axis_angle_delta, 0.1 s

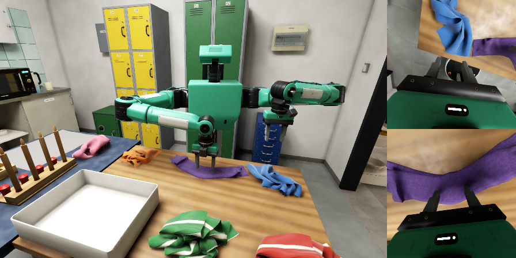R 509 -67 32, 0 0 -100, 30 96 0, 62. L 500 233 175, 1 0 -100, -9 -100 0, 52. Base. Camera 1233 -104 516, -93 -2 -38, -2 100 0

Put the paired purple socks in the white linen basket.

right position: 0.0 0.0 -1.3; rotation: 0.28 -0.92 0.27 0.1
left position: 0.0 0.0 0.0
